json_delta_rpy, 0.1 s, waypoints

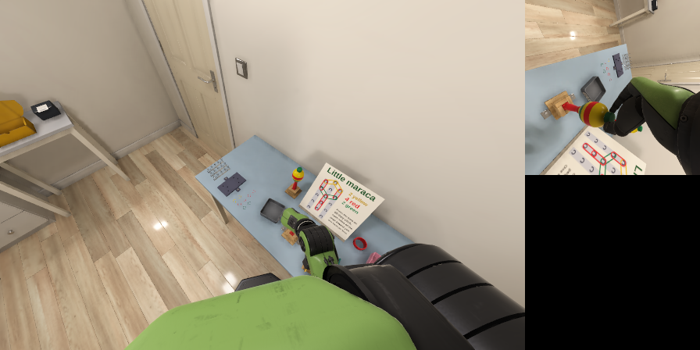R 331 -198 216, 31 -53 -79, 69 69 -20, 11, tips 15 28 125, 15 65 126, 6 44 74, -10 40 66. Base. Head -12 55. Camera 119 -15 863, 56 -12 -82, -21 -98 0

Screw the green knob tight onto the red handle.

{"arm": {"position": {"x": 2.5, "y": -2.7, "z": 0.0}, "rotation": {"roll": 10.5, "pitch": 10.3, "yaw": -18.9}, "grip": 0.00, "thumb": {"thumb_x": 1.0, "thumb_y": 11.4, "thumb_z": -3.6}, "index": {"index_x": 1.5, "index_y": -10.9, "index_z": -4.1}, "middle": {"middle_x": 0.0, "middle_y": 0.0, "middle_z": -2.5}, "ring": {"ring_x": 0.0, "ring_y": 0.0, "ring_z": -2.5}}, "head": {"pan": -0.9, "tilt": 0.1}}
